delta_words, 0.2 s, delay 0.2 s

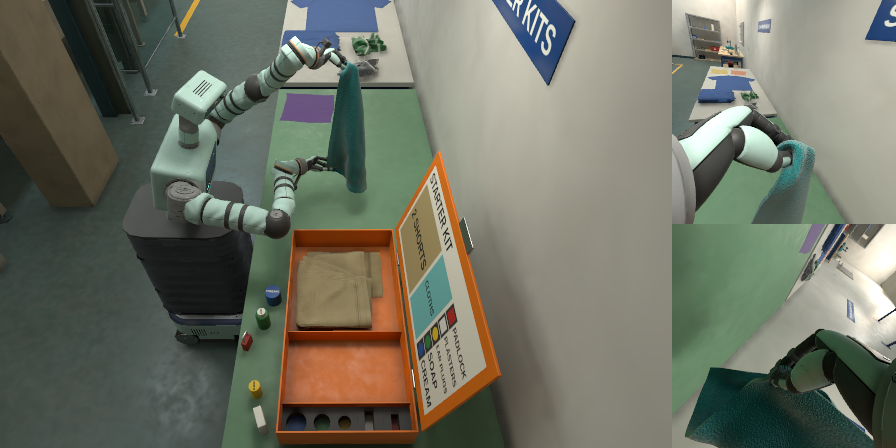R -14 1066 1255, 96 26 -8, 8 0 100, 0, tips 11 33 105, 18 41 105, 3 42 105. L 43 659 1258, 82 58 -2, -3 0 -100, 0, tips 11 -30 105, 18 -41 105, 3 -41 106. Base. Camera 1238, 0 74 67, 100 0 0

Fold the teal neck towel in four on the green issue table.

Rt508541472i497473483m502486492 L right 0 tipaway 0t508456472i496529482m503517489 B500500500
